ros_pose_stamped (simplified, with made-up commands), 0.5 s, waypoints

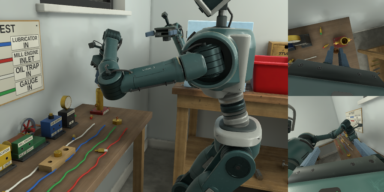R 323 -201 366, 17 98 -7, 98 -17 -10, 110. L 526 25 166, 36 -17 -92, -42 -91 0, 17. Base. Camera -19 1129 438, 28 -92 -27, -95 -30 2
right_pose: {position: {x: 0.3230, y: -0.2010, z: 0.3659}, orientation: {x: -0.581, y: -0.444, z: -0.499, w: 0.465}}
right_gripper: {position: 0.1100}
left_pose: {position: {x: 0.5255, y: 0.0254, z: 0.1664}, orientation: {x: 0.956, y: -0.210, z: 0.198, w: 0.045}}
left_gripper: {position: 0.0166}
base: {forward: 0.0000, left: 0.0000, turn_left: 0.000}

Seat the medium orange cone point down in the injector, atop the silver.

right_pose: {position: {x: 0.3225, y: -0.2014, z: 0.3660}, orientation: {x: -0.581, y: -0.444, z: -0.499, w: 0.465}}
left_pose: {position: {x: 0.5327, y: -0.0143, z: 0.1614}, orientation: {x: 0.955, y: -0.213, z: 0.200, w: 0.047}}
left_gripper: {position: 0.0096}
base: {forward: 0.0001, left: 0.0001, turn_left: 0.000}
